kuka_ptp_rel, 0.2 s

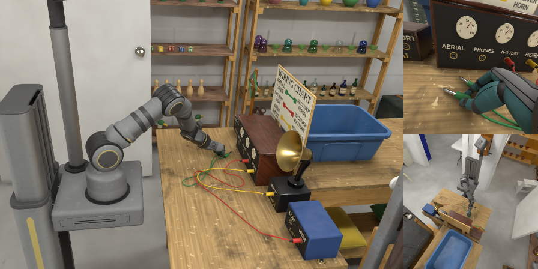R joints -16 52 30 99 62 -40 -7, 525 323 12, 27 50 -82, 88 -48 0, 1, tips 14 30 104, 14 50 106, 6 37 57. Torso joints 521. Base. Camera 167 -993 847, 18 86 -48, 98 -17 6

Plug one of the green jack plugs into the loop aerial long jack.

PTP_REL {A1 0.74, A2 -3.63, A3 0.67, A4 1.34, A5 3.73, A6 0.48, A7 -2.68}
GRIP(0.0)
SET_middle({middle_x 0.0, middle_y 0.1, middle_z -1.4})
